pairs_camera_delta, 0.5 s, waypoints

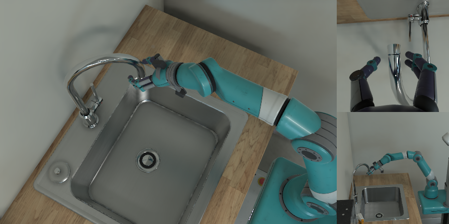R -77 -112 881, -72 -15 68, -47 82 -32, 49, tips 0 -33 122, 10 31 123, -10 31 123. Camera 1930, 1 -36 -93

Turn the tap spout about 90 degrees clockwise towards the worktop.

position x=+0 y=+0 z=+0 grip=-34 thumb thumb_x=+0 thumb_y=+19 thumb_z=+0 index index_x=+0 index_y=-18 index_z=+0 middle middle_x=+0 middle_y=-18 middle_z=+0
